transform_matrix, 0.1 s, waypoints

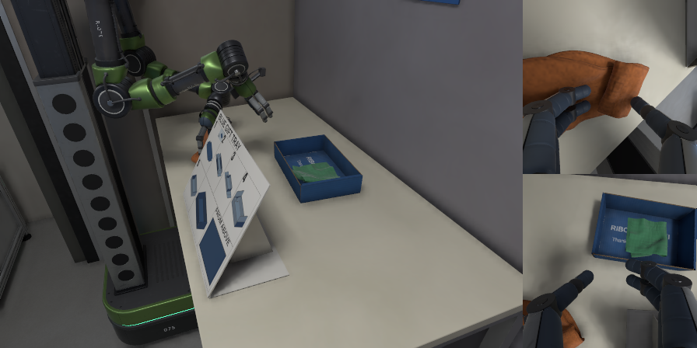R 462 -224 201, 50 0 -87, 16 -98 9, 42, tips 0 -30 145, 12 29 147, -12 29 146. L 278 -93 33, -29 -37 -88, -55 -70 47, 53, tips 0 37 146, 12 -33 146, -12 -33 146. Base. Camera 156 -1223 625, 24 81 -53, 95 -30 -4
right matrix: 0.853 0.156 0.497 0.462 0.178 -0.984 0.003 -0.224 0.490 0.086 -0.868 0.201; gripper: 0.042; thumb: 0.000 -0.030 0.145; index: 0.012 0.029 0.147; middle: -0.012 0.029 0.146
left matrix: 0.786 -0.545 -0.290 0.278 -0.618 -0.696 -0.366 -0.093 -0.002 0.467 -0.884 0.033; gripper: 0.053; thumb: 0.000 0.037 0.146; index: 0.012 -0.033 0.146; middle: -0.012 -0.033 0.146
base: 0.000 0.000 0.000

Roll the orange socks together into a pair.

right matrix: 0.857 0.162 0.489 0.463 0.181 -0.983 0.007 -0.225 0.482 0.083 -0.872 0.202; gripper: 0.043; thumb: 0.000 -0.031 0.146; middle: -0.012 0.030 0.147
left matrix: 0.786 -0.512 -0.346 0.278 -0.618 -0.656 -0.434 -0.093 -0.004 0.554 -0.832 0.035; gripper: 0.056; thumb: 0.000 0.036 0.145; index: 0.012 -0.036 0.146; middle: -0.012 -0.037 0.146
base: 0.001 0.000 0.000
